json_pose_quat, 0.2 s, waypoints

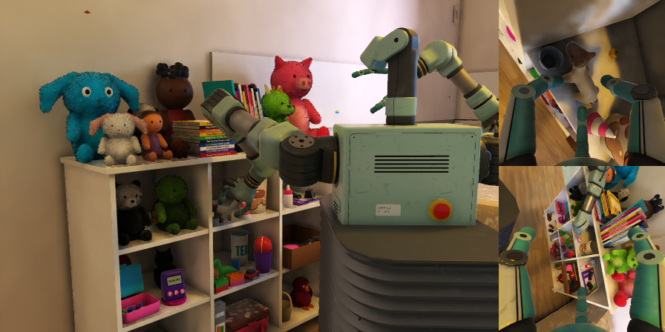R 439 -18 674, 6 85 -52, 92 15 35, 142, tips 0 -82 147, 71 41 147, -71 41 147. L 558 444 278, 34 57 -74, 46 59 67, 64, tips 0 41 147, 35 -20 147, -35 -19 147. Camera -971 277 657, 99 6 -14, 6 -100 -1
{"right": {"position": [0.439, -0.018, 0.674], "rotation": [0.252, -0.497, -0.716, -0.421], "gripper": 0.142, "thumb": [0.000, -0.082, 0.147], "index": [0.071, 0.041, 0.147], "middle": [-0.071, 0.041, 0.147]}, "left": {"position": [0.558, 0.444, 0.278], "rotation": [0.079, 0.291, 0.887, 0.350], "gripper": 0.064, "thumb": [0.000, 0.041, 0.147], "index": [0.035, -0.020, 0.147], "middle": [-0.035, -0.019, 0.147]}}

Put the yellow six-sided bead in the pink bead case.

{"right": {"rotation": [0.252, -0.496, -0.716, -0.422]}, "left": {"position": [0.556, 0.440, 0.287], "gripper": 0.065, "thumb": [0.000, 0.042, 0.147]}}
